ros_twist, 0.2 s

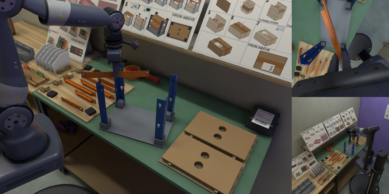R 455 20 306, 0 -1 -100, -49 -87 0, 12. Base. Camera 120 -721 817, 43 66 -62, 85 -53 2

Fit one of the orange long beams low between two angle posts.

twist: {linear: {x: 0.056, y: -0.138, z: -0.025}, angular: {x: 0.02, y: 0.01, z: -0.74}}
gripper: {position: 0.000}
cmd_vel: {linear: {x: 0.000, y: 0.000}, angular: {z: 0.00}}
